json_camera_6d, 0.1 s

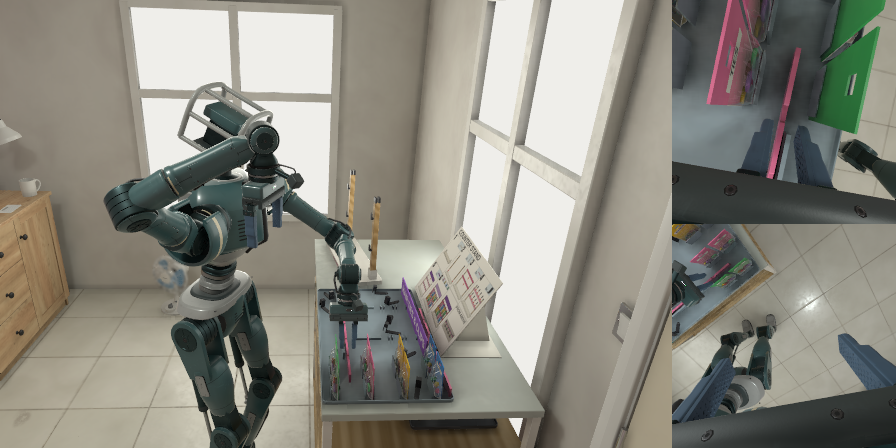R -156 17 1050, -3 92 38, -32 35 -88, 110. L 35 357 1413, -2 100 3, -100 -2 -6, 24. Base. Camera 933, 3 -92 -38
{"right": {"position": [-0.156, 0.017, 1.050], "rotation": [0.946, 0.148, -0.288, -0.323, 0.352, -0.879], "gripper": 0.110}, "left": {"position": [0.035, 0.357, 1.413], "rotation": [0.062, 0.032, -0.998, -0.998, -0.017, -0.062], "gripper": 0.024}, "base": [0.000, 0.000, 0.000]}

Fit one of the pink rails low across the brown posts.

{"right": {"position": [-0.156, 0.017, 1.049], "rotation": [0.946, 0.148, -0.288, -0.323, 0.352, -0.879], "gripper": 0.110}, "left": {"position": [0.035, 0.376, 1.413], "rotation": [0.061, 0.032, -0.998, -0.998, -0.016, -0.062], "gripper": 0.024}, "base": [0.000, 0.000, 0.000]}
